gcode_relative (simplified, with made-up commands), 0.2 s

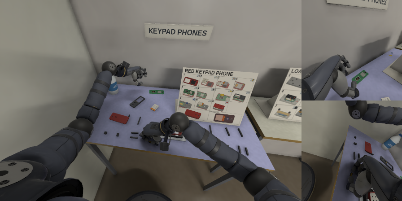R 376 101 -4, -10 1 -100, 14 99 0, 6, tips 17 31 106, 18 62 108, 6 43 74, -10 40 66, -22 39 59. L 690 231 123, 10 -59 -80, -97 13 -22, 28, tips 16 -17 107, 16 -77 108, 6 -44 74, -10 -40 66, -22 -39 60. Base. Head 17 45. Camera 128 23 552, 67 20 -71, 28 -96 0

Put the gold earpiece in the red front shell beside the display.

T1 G91 G1 X0.0 Y0.0 Z-1.3 A0.0 B0.0 C0.0 S6.9
T2 G91 G1 X0.0 Y0.0 Z0.0 A0.0 B0.0 C0.0 S28.0
